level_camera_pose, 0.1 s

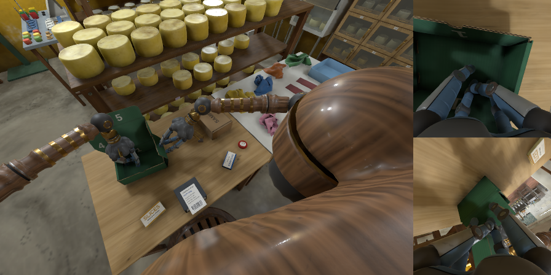R -204 697 410, -66 68 -32, -61 -74 -28, 0, tips 0 25 163, 32 5 190, -1 33 189, -32 4 190. L -415 777 335, 9 97 -24, -20 -22 -96, 0, tips 0 -24 161, 32 -5 189, -1 -29 187, -32 -3 190. Base. Camera 814, 0 84 55, 100 0 0
R449674353434568468439426472000t500500500i500500500m500500500r500500500 L396694334509597476480478404000t500500500i500500500m500500500r500500500 B500500500

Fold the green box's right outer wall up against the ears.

R444675350438573471434432469000t500503497i499500500m500497499 L397697333513596474479477405000t500499499m500496500r492491501
